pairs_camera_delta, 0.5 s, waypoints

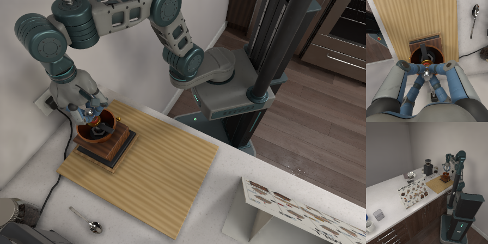R -271 -29 674, 0 50 87, -100 8 -5, 18, tips 0 -18 156, 19 0 156, 0 19 156, -19 0 157. Base. Camera 1699, 1 -50 -87

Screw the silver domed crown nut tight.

position x=+0 y=-1 z=-1 rotation rx=-0.2 ry=+9.3 rz=+16.5 grip=-15 thumb thumb_x=+0 thumb_y=+13 thumb_z=-7 index index_x=-20 index_y=+0 index_z=-11 middle middle_x=+0 middle_y=-20 middle_z=-12 ring ring_x=+22 ring_y=+0 ring_z=-13 | base forward=+0 left=+0 turn_left=+0.0
